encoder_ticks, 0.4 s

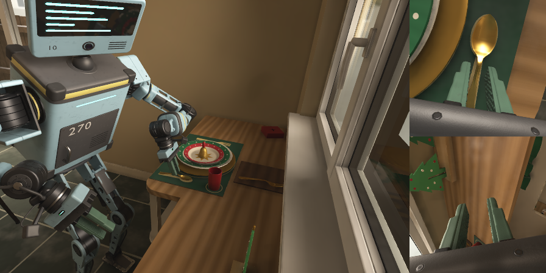R joints 128 77 -109 124 70 -38 -66, 523 -294 188, 61 37 -70, -60 -37 -71, 26. L joints 68 45 -68 136 -145 102 89, 383 186 36, 33 7 -94, 21 -98 0, 21. Torso joints 400. Base. Camera 933 -564 670, -43 79 -44, 86 50 5
3502,2929,811,3457,2849,1610,1294,26,2822,2559,1270,3595,397,3211,3058,21,400,0,0,2048

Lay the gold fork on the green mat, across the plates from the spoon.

3501,2928,811,3457,2848,1611,1294,26,2957,2574,1220,3642,512,3235,3130,21,400,0,0,2048
